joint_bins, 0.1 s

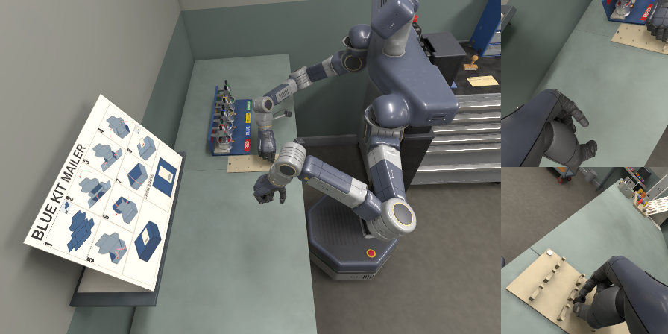R joints 27 54 -76 85 79 -72 -47, 436 15 27, 0 0 -100, -9 100 0, 2, tips 15 35 125, 16 59 125, 6 44 70, -10 40 62, -21 40 56. L joints 78 87 -63 96 92 -96 -7, 419 373 241, -24 11 -96, -88 40 26, 12, tips 15 -27 124, 15 -65 125, 7 -43 74, -10 -40 66, -22 -39 60. Torso joints 590. Base. Camera 408 928 1074, 9 -64 -77, -100 -3 -9

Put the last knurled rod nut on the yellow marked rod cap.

128 129 129 129 129 127 129 0 128 128 128 128 128 128 128 128 127 128 128 128 128 128 128 128 128 128 128 128 128 128 31 128 128 128 128 128 128 128 128 128 128 128 128 128 128 128 128 128 128 128
